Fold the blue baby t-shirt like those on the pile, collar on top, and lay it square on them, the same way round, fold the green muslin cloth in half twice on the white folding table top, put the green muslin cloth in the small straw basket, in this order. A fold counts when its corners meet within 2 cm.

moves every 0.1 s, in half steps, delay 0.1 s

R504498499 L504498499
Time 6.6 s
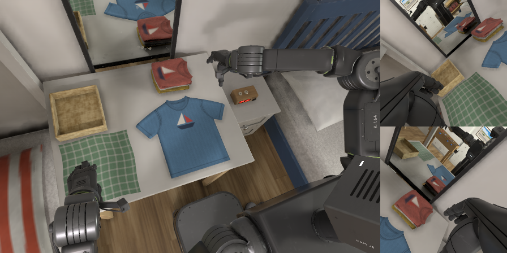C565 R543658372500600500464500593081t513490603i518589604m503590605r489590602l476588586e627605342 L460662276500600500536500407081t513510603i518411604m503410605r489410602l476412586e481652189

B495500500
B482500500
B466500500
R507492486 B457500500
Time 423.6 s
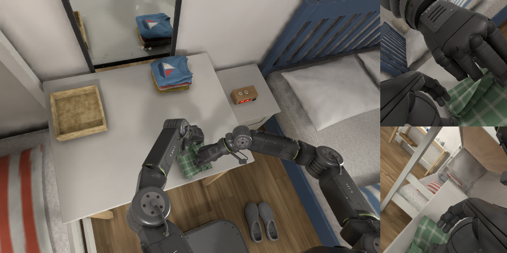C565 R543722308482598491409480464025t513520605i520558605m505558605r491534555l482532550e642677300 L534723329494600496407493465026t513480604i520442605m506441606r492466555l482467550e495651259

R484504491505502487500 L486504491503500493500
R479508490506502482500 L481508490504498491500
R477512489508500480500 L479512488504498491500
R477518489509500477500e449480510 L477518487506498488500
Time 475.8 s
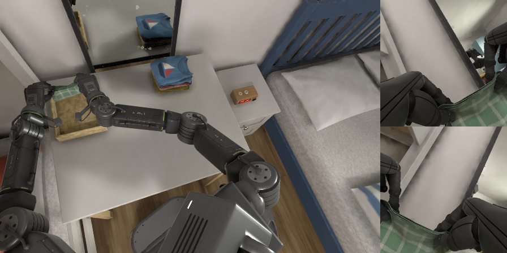C565 R421695374446567550476430568000t512532606i520541605m506543606r492536547l482535543e527682329 L399695366511567573524570433000t513471606i521461605m506462605r491464547l482465543e420666248

R497538513498502500500 L496536511496502501500
R500542508 L499542506
R501542504496500499500 L502542502496498499500
R503542495 L505542497496498499500
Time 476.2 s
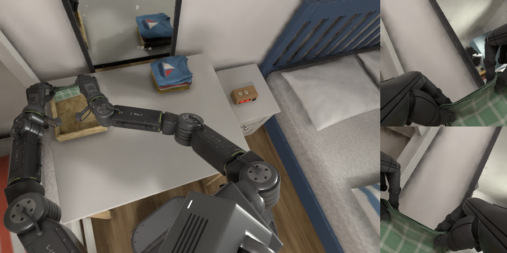C565 R420700376446568550477431569000t512532606i520541605m506543606r492536547l482535543e525682327 L398700368512568572523569431000t513471606i521461605m506462605r491464547l482465543e426666256

R506540490493500497500 L506540490493498497500
R509540484493500497500 L508540482493500497500
R510538479491500498500 L511538477491500498500
R511534475491500498500 L512536471491500498500
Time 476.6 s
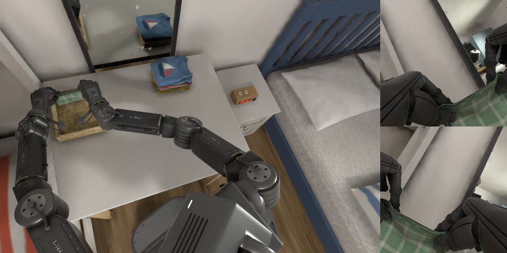C565 R421709375447570548476434571000t512532606i520541605m506543606r492536547l482535543e524684325 L399709367513570570524566429000t513471606i521461605m506462605r491464547l482465543e429668259

R512532471491500496500 L513530468491500498500
R514530470491500496500 L515530466491500498500
R513528468491500496500 L515528466489500496500
R513528466489500496500 L517526465489500496500
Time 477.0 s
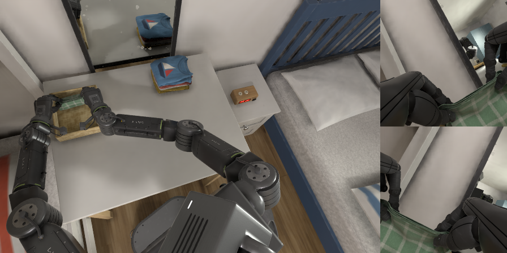C565 R422714370449574544475438574000t512533606i520541605m506543606r492536547l482535543e526687323 L400715363513574566525562426000t513471606i521461605m506462605r491464547l482465543e426671253

R513524466489500496500 L514524464489500496500
R513522468489500498500 L515522466491500496500
R510518473491500498500e506506499 L512518471491500498500
R510514479 L511514477493502497500
